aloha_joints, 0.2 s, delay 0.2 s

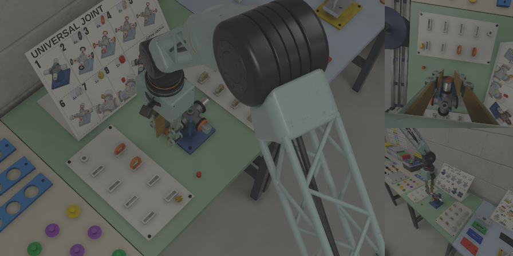R joints 19 48 96 0 36 71, 810 -264 106, 0 0 -100, 100 0 0, 35. Torso joints 166. Base. Camera 293 255 1359, 33 -40 -86, -74 -68 3
[0.327, 0.833, 1.679, -0.001, 0.632, 1.245, 0.20, 0.166, 0.000, 0.000, 0.000]

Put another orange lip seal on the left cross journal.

[0.334, 0.835, 1.674, -0.001, 0.636, 1.237, 0.15, 0.166, 0.000, 0.000, 0.000]
